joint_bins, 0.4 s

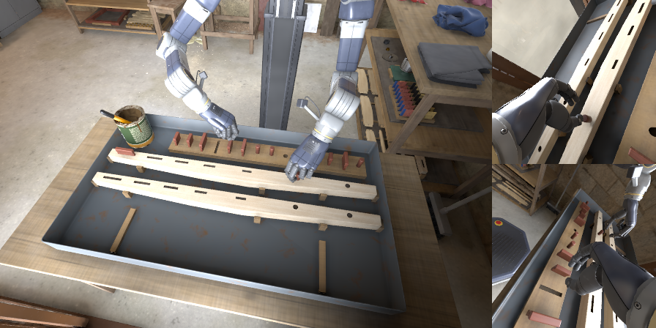R joints 70 41 -89 99 73 -79 -62, 385 -148 100, 0 0 -100, 7 100 0, 22, tips 15 28 125, 23 65 125, 7 65 125, -10 40 66, -21 40 59. L joints 19 18 -28 95 24 -75 -24, 510 110 110, 3 -1 -100, -82 57 -3, 26, tips 15 -26 124, 24 -67 125, 6 -67 125, -10 -40 66, -21 -39 60. Torso joints 580. Base. Camera 966 38 744, -58 -11 -80, -18 98 -1

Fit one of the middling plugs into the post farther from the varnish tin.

121 123 122 122 124 132 120 58 128 128 128 128 128 128 128 128 128 128 128 128 128 128 128 128 128 128 128 128 128 128 69 128 128 128 128 128 128 128 128 128 128 128 128 128 128 128 128 128 128 128
